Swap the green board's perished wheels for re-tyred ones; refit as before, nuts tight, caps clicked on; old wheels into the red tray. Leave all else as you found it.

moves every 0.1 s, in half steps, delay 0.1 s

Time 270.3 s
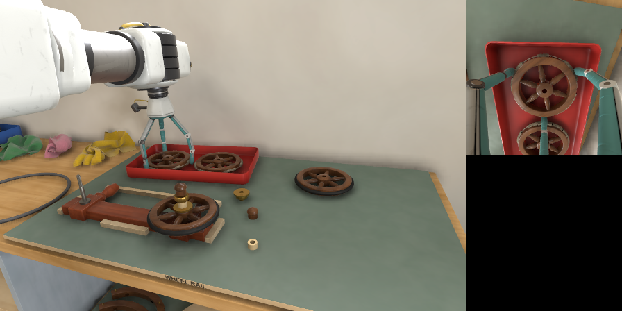C522 R444596478500600500567500574142t500423700i567539701m433539700e462512391

Ri501500500m499500500
R497498498t500499500i501500500m499501500
R498486499t500498500i501501500m499501500
R497472498t500498500i502501500m498501500
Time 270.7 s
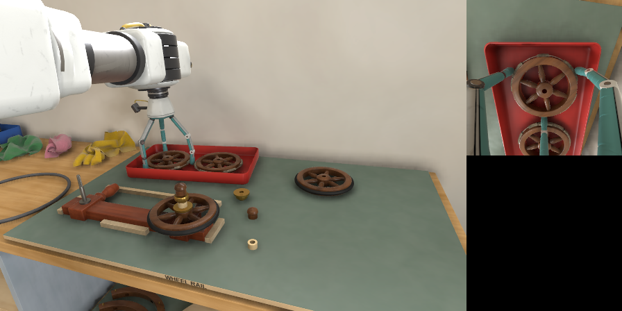C522 R444596478500600500569500573147t500420699i570540701m431540700e463512391

R498458496t500491500i508504500m493504500
R504452495500502500500t500491500i507504499
R529456484500504500500i504502499m495503499
R558466473498506499500
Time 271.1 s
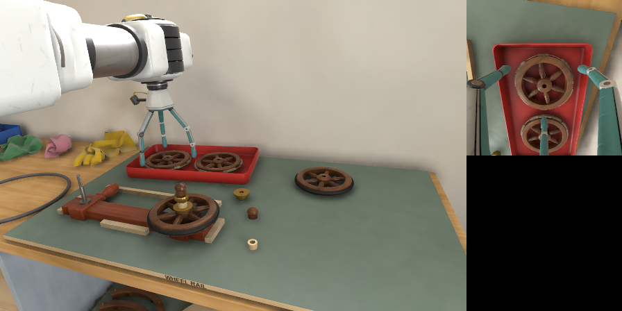C522 R444589478500600500569500572164t500411699i577544700m424544700e464509391

R591478461500508500500
R610486452500510500500
R621490448499512502500
R621490448499512502500
